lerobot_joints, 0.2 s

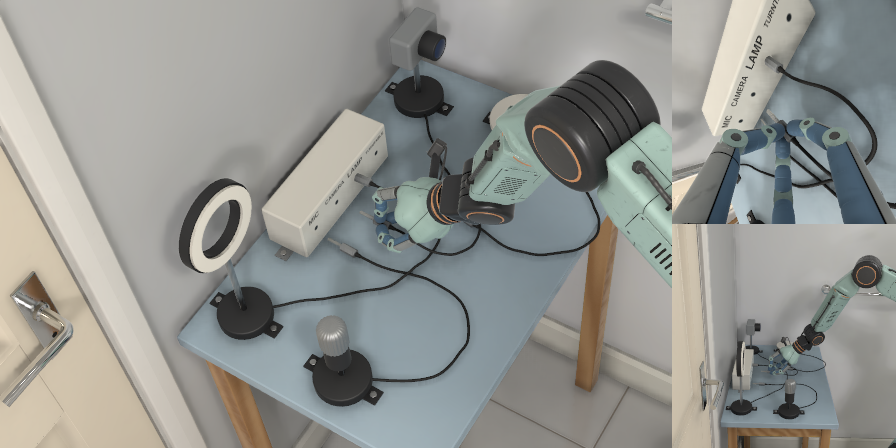R joints 37 54 94 -43 -24 -150, 562 -374 52, 67 -21 -71, -68 22 -70, 7, tips 0 -8 145, 12 6 146, -12 5 146. Torso joints 278. Base. Camera 193 566 1380, 26 -55 -79, -95 -28 -12
{"j1.pos": 36.5, "j2.pos": 54.1, "j3.pos": 94.1, "j4.pos": -43.2, "j5.pos": -24.4, "j6.pos": -149.5, "grip.pos": 5, "thumb_x.pos": 0.0, "thumb_y.pos": -7.7, "thumb_z.pos": 144.7, "index_x.pos": 12.2, "index_y.pos": 5.6, "index_z.pos": 145.7, "middle_x.pos": -11.5, "middle_y.pos": 5.1, "middle_z.pos": 146.0, "t1.pos": 278.2, "forward.pos": 0.0, "left.pos": 0.0, "turn_left.pos": 0.0}

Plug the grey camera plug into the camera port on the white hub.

{"j1.pos": 36.0, "j2.pos": 55.0, "j3.pos": 90.9, "j4.pos": -46.6, "j5.pos": -21.9, "j6.pos": -145.9, "grip.pos": 0, "thumb_x.pos": 0.0, "thumb_y.pos": -6.1, "thumb_z.pos": 143.5, "index_x.pos": -0.8, "index_y.pos": 3.4, "index_z.pos": 139.7, "middle_x.pos": 1.5, "middle_y.pos": 3.0, "middle_z.pos": 139.9, "t1.pos": 278.2, "forward.pos": 0.1, "left.pos": 0.0, "turn_left.pos": 0.0}
